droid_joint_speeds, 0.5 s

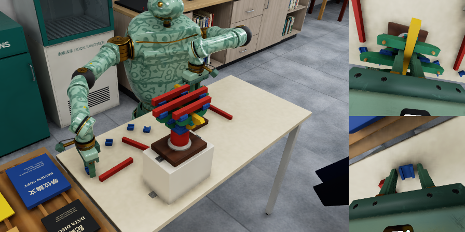R joints 105 47 -92 42 -121 105 42, 640 -505 814, -1 0 -100, -98 -17 1, 45. L joints 128 6 -95 81 -104 111 58, 518 -26 967, -1 0 -100, 33 -95 0, 15. Torso joints 172. Base. Camera 1509 -569 1642, -74 34 -57, 40 92 3

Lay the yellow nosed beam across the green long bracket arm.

[0.00, 0.00, 0.00, 0.00, 0.00, 0.00, 0.00, 0.92, 0.00, 0.00, 0.00, 0.00, 0.00, 0.00, 0.00, 0.73, 0.000, 0.000, 0.000, 0.000]
